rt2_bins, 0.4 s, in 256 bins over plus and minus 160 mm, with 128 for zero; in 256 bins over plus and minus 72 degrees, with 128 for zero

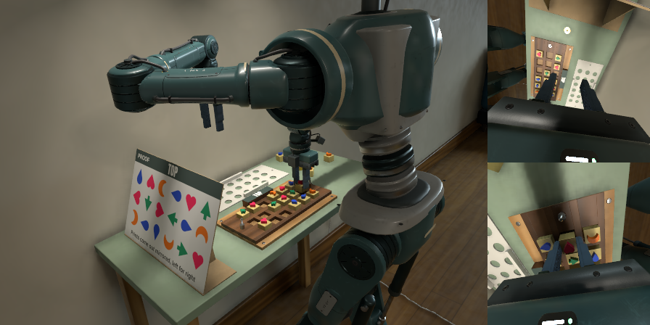R 315 -114 55, 0 0 -100, -100 2 0, 28. L 411 148 321, 0 1 -100, 100 -2 0, 46. Base. Camera -373 764 628, 68 -62 -40, -70 -71 -9

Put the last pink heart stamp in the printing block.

0 129 127 120 129 128 128 194 128 128 128 128 128 128 148 128 128 128
